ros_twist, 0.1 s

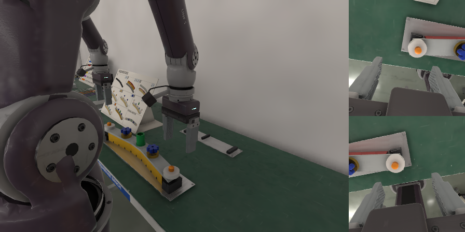R 377 -73 191, 0 0 -100, -1 -100 0, 80. L 380 424 190, 0 -1 -100, 0 -100 1, 80. Base. Camera 45 -415 453, 63 69 -37, 74 -67 2

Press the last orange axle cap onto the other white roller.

finished: true
